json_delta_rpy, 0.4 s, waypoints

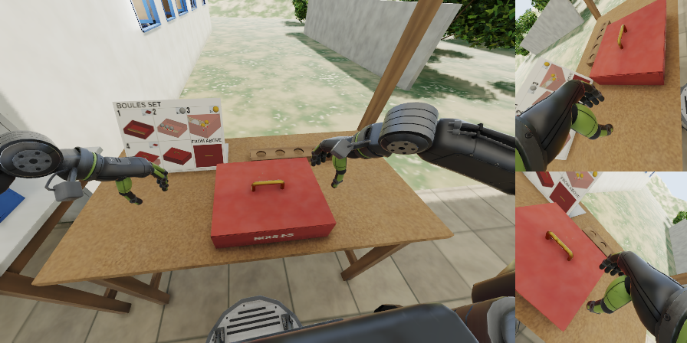R 398 -250 214, 0 0 -100, 98 20 0, 73, tips 15 3 124, 21 91 125, 4 91 125, -12 91 122, -27 92 108. L 424 229 183, 1 0 -100, -60 80 0, 51, tips 15 -14 125, 21 -80 126, 4 -80 126, -12 -81 122, -27 -82 110. Base. Head -9 46. Camera 101 -13 561, 68 -11 -72, -16 -99 0

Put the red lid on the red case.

{"done": true}
